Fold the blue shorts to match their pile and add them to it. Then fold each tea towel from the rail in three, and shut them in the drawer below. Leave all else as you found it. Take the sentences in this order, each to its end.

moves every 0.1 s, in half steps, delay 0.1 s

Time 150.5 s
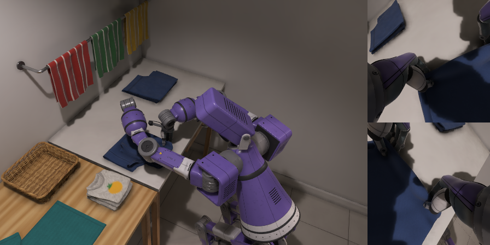C543 R490796521496594465511535593002t519541622i518559626m505557625r487553621e556740548 L448796541488594467468465412003t517460622i519442625m504443625r487446622e475754472

Rt501528485
Rt501529485m500490495 Lt502470485
Lr500502500
R500502500 L498502498
R500496498502500498500i501476490 L498498498
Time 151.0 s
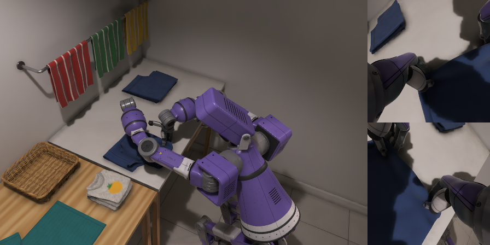C543 R490796521496594465511535593002t519541622i519559626m504557625r488552622e556740548 L448796541488594468468465412003t518461622i522443626m504443625r487446622e475754472

R500488498 L498490498502500498500
R500482498504500499500m500489495 L499482496504500499500i498522490r500502499
R498474498506500499500r500499500 L497474495507498497500
R498470498506500501500t500530485 L496470497507500497500t502469484m500510496
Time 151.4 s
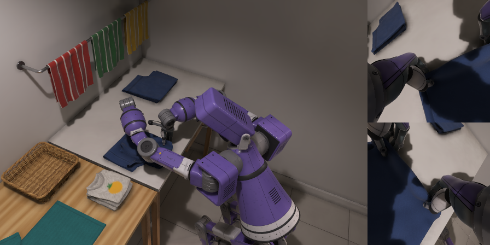C543 R490794521497594467511533594002t520540622i521559626m504556625r488551622e555739547 L448794541488594469468467411003t518460623i521442626m504443625r487447622e474753470

R498468498506498501500i499475489r500498500 L498466498507500497500
R498466498506498499500 L499466496507500497500i500523490m501510496
R499468496506498499500t500531484m502489495 L497468493507498497500r501502500
R499468494506496499500 L497468493506498499500m501511495
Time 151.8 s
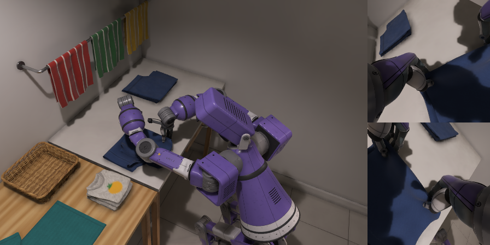C543 R489787520497596472510528595001t520541623i520559626m503555625r488550622e554734545 L447787540491596474467472410002t517460623i519442626m504444625r487448622e472751468

R499468494506496499500e497462483 L497468493508498499500
R497468493508496499500e501454482 L495468493509498497500
R497468493508496499500e497466481 L495468491509498497500
R497468493506494499500e498476486 L495468491507498497500
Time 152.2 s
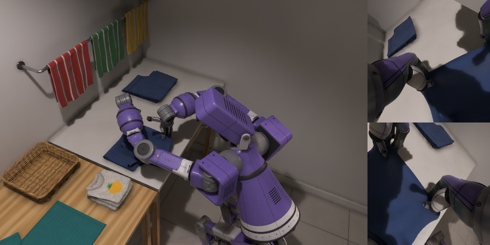C543 R489780519499597477507523597001t520541623i520559626m505555625r488550622e553726541 L447780539493598479468478408002t517460623i518442626m503444625r488449622e470749464

R497468491506494499500 L495468491507498497500
R498468490508496501500 L495468491509498497500
R498470490508496501500 L496470489509498497500
R496468489506496499500 L494470489509498497500
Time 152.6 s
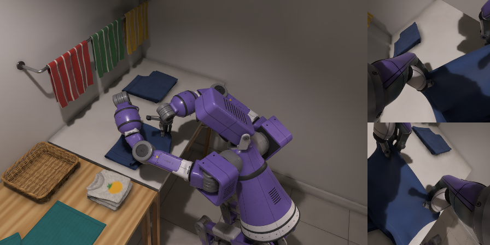C543 R488774518500598482504518598001t520541623i520559627m505555625r488550622e553723539 L446774537494599484469483406002t517460623i518442626m503444625r488449622e469748462

R496468489506496499500 L494470489509498497500
R496470489506496499500 L494470489507498497500
R496474489506496501500 L496472489507498497500
R497480491504496501500 L497478491507498497500
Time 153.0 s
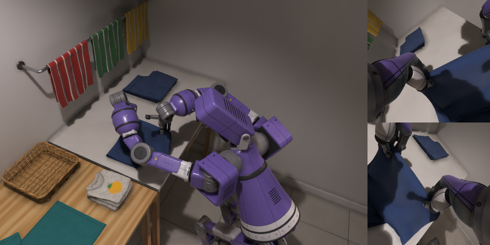C543 R487767516501599486501514599001t521541623i520559627m505555625r488550622e552720535 L445768535497599490470489405002t517460623i518442626m503444625r488448622e468746459

R499484494504496501500 L497484493
R499488496 L497490495
hold
L498498498
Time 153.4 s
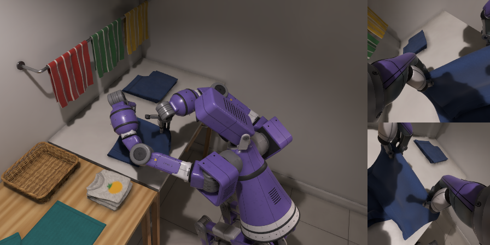C543 R487764514500599489498511599001t521541623i520559627m505555625r488550622e551718533 L444764533498600493471492405002t517460623i518442626m503444625r488448622e468746457

hold
L500500500502500500500
hold
hold
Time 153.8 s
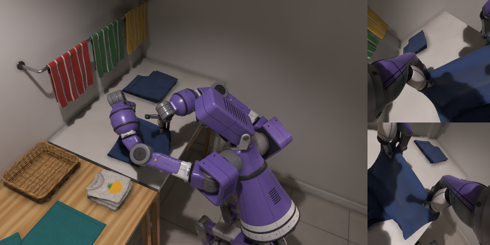C543 R487764514500599489499511599001t521541623i520559627m505555625r488550622e551718533 L444764533498600493471493405002t517460623i518442626m503444625r488448622e468746457

hold
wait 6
R500498500502500498500 L500498500
R500492498 L500492500
R498484498504500499500 L498484498502498498500
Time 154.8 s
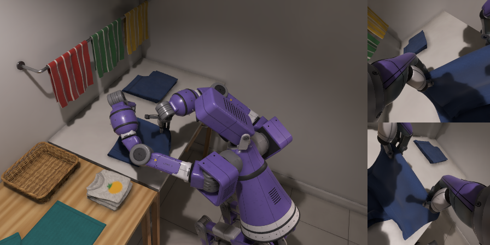C543 R487764514501599490499510599001t521541623i520559627m505555625r488550622e551718533 L444764533498600493471493405002t517460623i518442626m503444625r488448622e468746457

R498476498506498499500 L499474496507498497500
R499468496508496499500 L499468496509496497500
R499460494512496498500 L499460494510496498500
R499454496515496496500e499470465 L499454494511496496500e498482488
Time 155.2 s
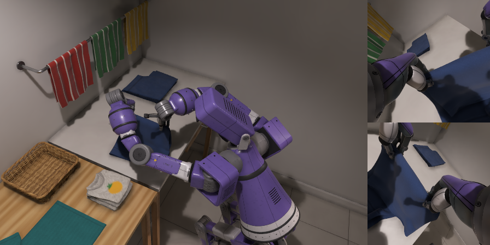C543 R486758514502600495497506600001t521541623i520559627m505555625r488550622e551715530 L444758533500600498473498404002t517460623i518442626m503444625r488448622e467744456

R498450498515496496500r500499500 L497450493513496494500e498480488
R498450498517496497500 L497450493513496494500
R498454498517496497500 L497452495515496494500
R498454500517496497500e504474464 L497454495515496494500
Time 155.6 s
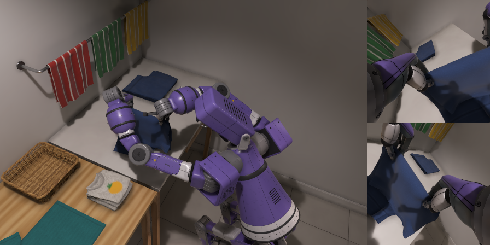C543 R486748514505600506494494600001t521541623i520560627m505555625r488549622e551709523 L444748532504600507475508403002t517460623i518442626m503444625r488448622e467741454

R498456502517494497500e507472467 L497456495513494496500
R500460502514492498500e508474475 L499458496513492496500
R503462509512488498500 L500460498512490498500
R504462515510484498500 L500464498510488498500
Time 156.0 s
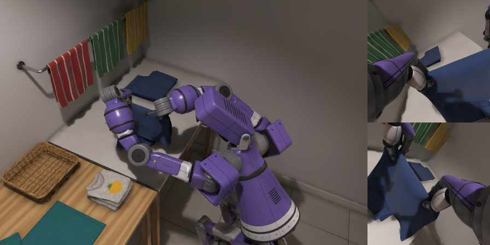C543 R486739514507598517489483598001t521542623i520560627m505555625r488549622e552704516 L443739531506598517481518404002t517460623i518442626m503444625r488448622e467739452

R506462523510482500500i499473488 L500464500510486500500
R510464528510482500500 L502464502510486500500
R513466534510482500500 L501466504510486500500
R512470538509484497500 L503470505510488500500
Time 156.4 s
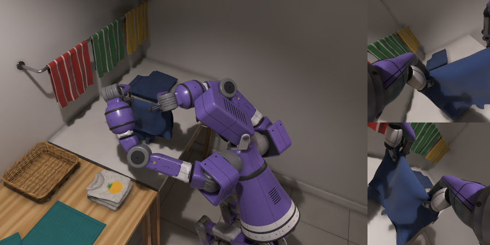C543 R488730521505596527474475593001t522541623i523559627m505555626r488549622e558699521 L443730532505596526492526404002t517460623i518442626m503444625r488448623e466738449

R512474540509484497500 L505474505510486500500
R512478540510482498500e528498543 L505478505510486500500
R512484538510482500500 L509484505510486500500
R512490538508482501500 L509488505508486499500
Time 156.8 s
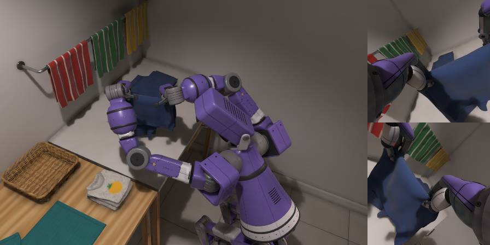C543 R490726530502594534462470587001t523542623i523559627m505555626r488549622e564697529 L445726533502594533501533406002t517460623i518442626m503444625r488448623e465739446

R514492539508482501500 L511492506508484501500i502524490e495502479
R514492539508482501500 L515492508508484503500
R514492541508482501500 L517492509508484503500
R514494543506482501500e537512550 L517494511508484503500t503468484i501524489r500502499
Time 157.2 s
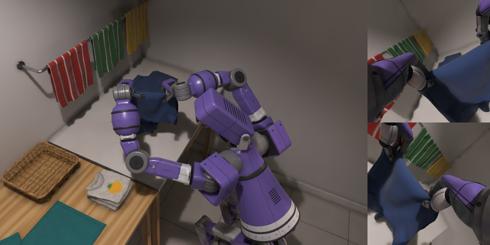C543 R492724537497592539452465581001t523542623i523559627m505555626r488549622e570697536 L447724535497593538510538408002t517460623i518442626m503444625r488448623e465739443

R513496545506482501500e532522554 L516496513508484503500
R513496547508482503500e536522552 L518496513508484503500
R513496547508482503500e537526550 L518496513506484503500m501512495
R513498545506480501500e535532550 L520496511506484503500t502468483
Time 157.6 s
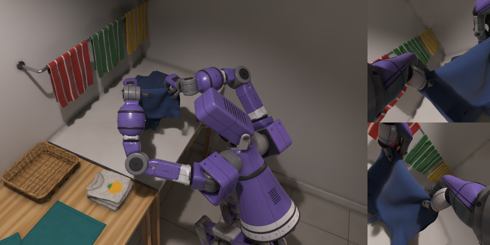C543 R495723548490590543441460570001t523542623i523560627m505555626r488549622e579702549 L451723538489590542522543412002t518460623i522442626m503443626r487449622e464740441

R511498544506480501500e536530544 L520498513508484503500r500502499
R509498544506482503500e536532542 L520500513508484503500t502467483m501512494
R510500542506482503500m500489494e534540542 L520500513504484503500
R510500542504480503500 L522498512504484503500
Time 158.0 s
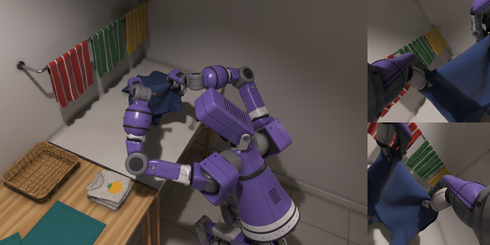C543 R497723557483588544433457561000t524542623i523560627m505555625r488549622e585707556 L454723540483588544530547417002t518460623i522442626m503444626r487449622e464741442

R510500542504480503500 L524498512503484505500
R511498544503480505500 L524498512503482505500i497525489
R510500542503480505500 L526500512501482504500
R508500542503482505500 L526500512501482504500r500502499
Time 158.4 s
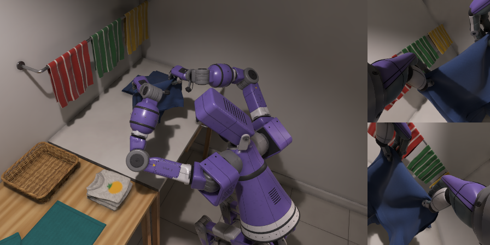C543 R499723567474586543426453548000t524542623i523560627m505555625r488549622e596715565 L460723543474587543540550423002t518460623i523443627m503444626r487449622e465739446

R508500540503480505500 L526498512501482504500
R508500540504480503500 L526500512501484504500r501503500
R506500539504480503500 L528500513501484504500
R504500537503480505500 L526500512503482505500
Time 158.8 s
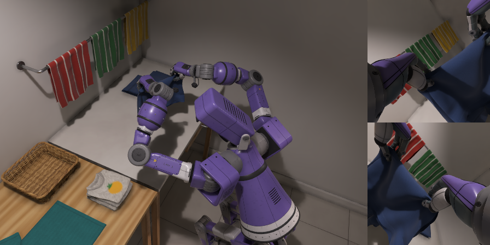C543 R500723574467585541421451537000t524542623i523560627m505555625r488549622e602720568 L464723546467585541547552429002t518460624i523443627m503444626r487450623e466738450

R505500535501480504500 L526500512501482504500r500502499
R505500533502480502500 L527498510501482504500
R503500535502480502500 L527498510499482504500
R501500531499480504500 L527500510499482504500e517478533
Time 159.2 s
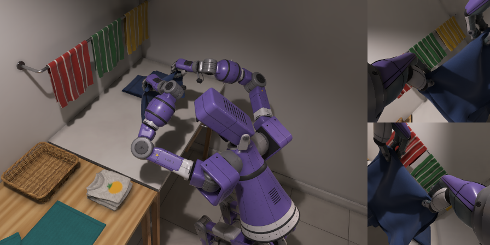C543 R500723581459583537417449524000t525542622i523560627m505554625r488549622e607725571 L470723548459584537554555436002t518461624i523443627m503444626r487450623e469735457

R501500531499480504500 L527500510499482504500
R501500531500480502500 L527498510499482504500
R500502528500482502500 L525502510498482502500
R496498524499484504500 L525500508500484502500
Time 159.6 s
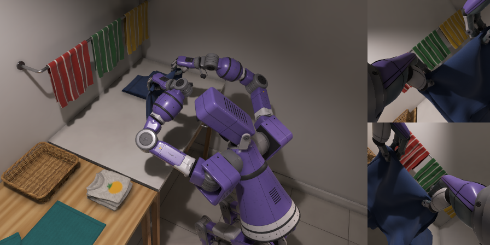C543 R500723588453583530416448512000t525542622i523560627m505554625r488549622e611728572 L475723550453583530561556443002t518461624i523443627m503444626r487450623e473731465

R497498520502486502500 L521498505499488504500
R498498516502488502500 L517498505499490504500
R498498512500490502500 L514498504500490502500
R499500508500494502500 L510500504
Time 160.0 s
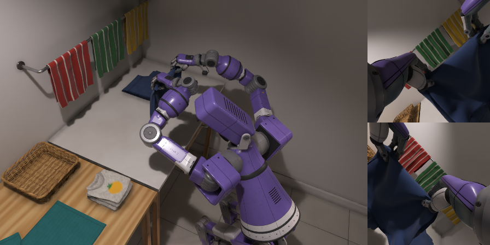C543 R499723592448582525416446503000t525542622i523560627m505554625r488549622e610731572 L479723551448582525565557450002t518461624i523443627m503444626r487450623e477728472

hold
L502500498500498500500
hold
hold
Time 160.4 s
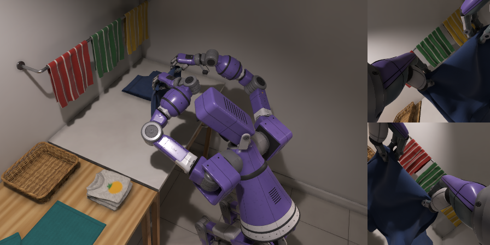C543 R499723592448582525416446502000t525542622i523560627m505554625r488549622e610731572 L480723551448582524566557451002t518461624i523443627m503444626r487450623e478728473

L500498500
hold
hold
R500498500500498500500
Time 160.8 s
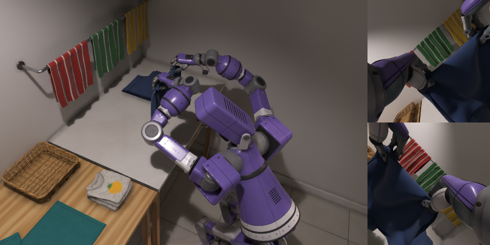C543 R499723592448582525416446502000t525542622i523560627m505554625r488549622e610731572 L480723551448582524566557451002t518461624i523443627m503444626r487450623e478728473

hold
R500500500
hold
hold
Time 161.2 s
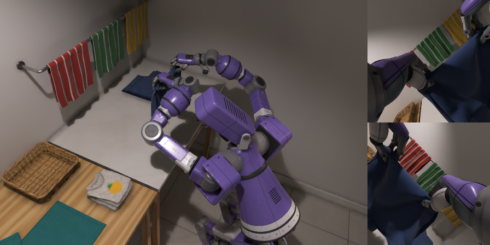C543 R499723592448582524416446501000t525542622i523560627m505554625r488549622e610731572 L480723551448582524566557451002t518461624i523443627m503444626r487450623e478728473

hold
hold
hold
hold
hold
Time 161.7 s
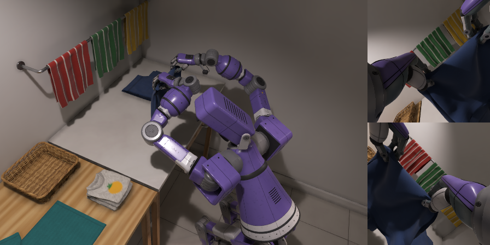C543 R499723592448582525416446501000t525542622i523560627m505554625r488549622e610731572 L480723551448582524566557451002t518461624i523443627m503444626r487450623e478728473

hold
R502496502 L500496502
R501492506 L499492506
R500486510 L500486510
R498482512 L500482512
